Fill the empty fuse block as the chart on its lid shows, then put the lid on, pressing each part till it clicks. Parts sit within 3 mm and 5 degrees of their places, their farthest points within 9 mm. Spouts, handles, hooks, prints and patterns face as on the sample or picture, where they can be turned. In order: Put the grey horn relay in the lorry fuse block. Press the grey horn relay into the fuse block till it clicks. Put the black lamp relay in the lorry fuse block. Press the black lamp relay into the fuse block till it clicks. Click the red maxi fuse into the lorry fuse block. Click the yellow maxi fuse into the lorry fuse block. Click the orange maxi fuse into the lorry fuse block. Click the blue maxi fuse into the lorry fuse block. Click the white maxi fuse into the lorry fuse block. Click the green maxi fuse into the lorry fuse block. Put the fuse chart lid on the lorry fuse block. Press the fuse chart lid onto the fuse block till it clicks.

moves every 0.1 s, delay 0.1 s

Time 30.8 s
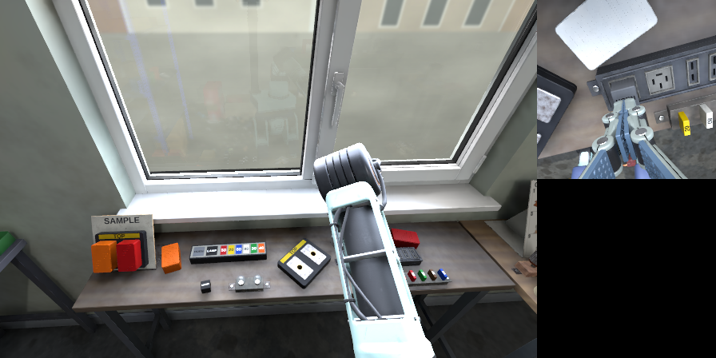C537 R579674376501597477600500506000e535559333

R502524498
R502518498
R502512499
R502507500
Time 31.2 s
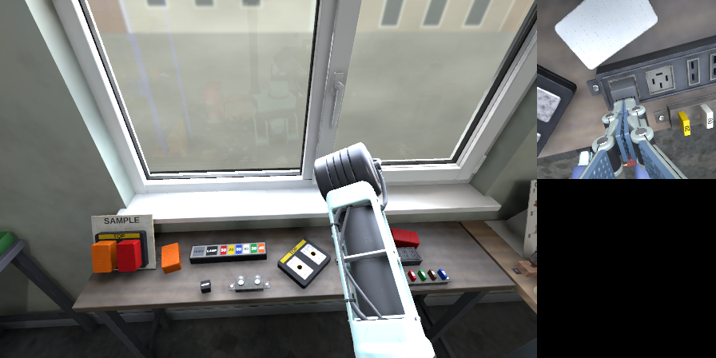C537 R578674376501597476600500506000e535558332

R502503500
R502502500
hold
hold
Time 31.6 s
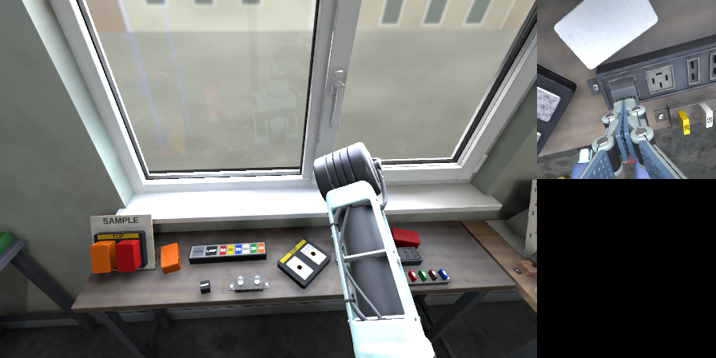C538 R578674375501597475600500506000e535558331

R502496500500500499540
R501488500500500500540
R496477498501500500540
R490472496502500500539
R473479491504499501500e478473484
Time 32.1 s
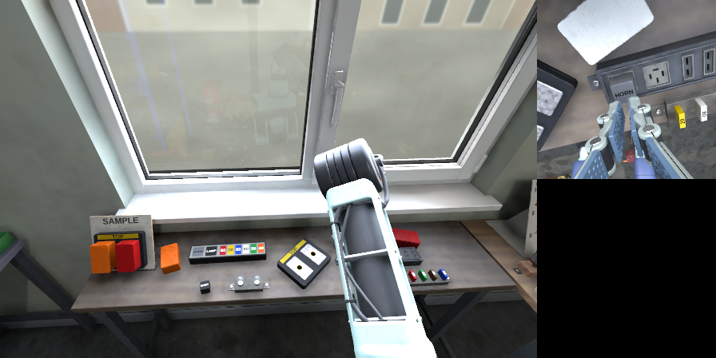C538 R576666374502597477600500506029e532552328

R458489487506498501500
R450496483507498501500
R448498482508498501500
R449500483508498502500
